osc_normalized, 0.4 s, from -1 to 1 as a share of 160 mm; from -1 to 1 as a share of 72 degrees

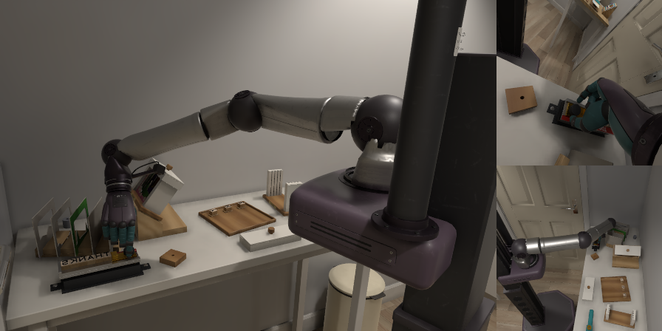R 534 278 66, 0 0 -100, -89 45 0, 19, tips 15 23 125, 15 70 125, 6 43 74, -10 40 66, -22 39 60. Base. Camera -237 653 533, 67 -68 -29, -70 -71 4

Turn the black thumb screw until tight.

[-0.002, 0.003, 0.000, 0.000, 0.000, 0.000, 0.79, 0.000, 0.043, 0.000, -0.001, -0.028, 0.000, 0.000, 0.000, 0.000, 0.000, 0.000, 0.000, 0.000, 0.000, 0.000, 0.000, 0.000, 0.000]
